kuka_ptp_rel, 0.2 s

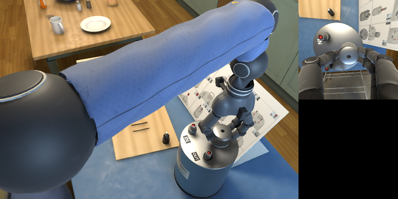R joints 104 31 -108 70 -83 15 124, 945 -291 251, 0 0 -100, 100 7 0, 47, tips 0 -35 176, 15 35 178, -15 34 177. Torso joints 785. Base. Camera 651 -658 845, 13 67 -73, 98 -19 0

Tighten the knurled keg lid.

PTP_REL {A1 -0.31, A2 0.00, A3 0.01, A4 -0.05, A5 0.22, A6 -0.18, A7 0.01}
GRIP(32.7)
